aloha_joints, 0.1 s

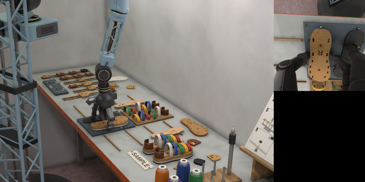R joints 67 71 -4 123 -24 -17 -110, 205 -397 39, 5 -1 -100, 43 90 1, 55, tips 0 -40 175, 30 96 176, 0 38 178, -30 96 176. Torso joints 790. Base. Camera -1354 -1748 1020, 75 56 -36, 60 -80 1
[1.166, 1.239, -0.078, 2.152, -0.411, -0.299, -1.926, 0.36, 0.000, -0.040, 0.175, 0.030, 0.096, 0.176, 0.000, 0.038, 0.178, -0.030, 0.096, 0.176, 0.790, 0.000, 0.000, 0.000]

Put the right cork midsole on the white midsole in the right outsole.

[1.169, 1.238, -0.077, 2.152, -0.413, -0.298, -1.926, 0.39, 0.000, -0.042, 0.175, 0.030, 0.096, 0.176, 0.000, 0.040, 0.177, -0.030, 0.096, 0.176, 0.789, 0.000, 0.000, 0.000]
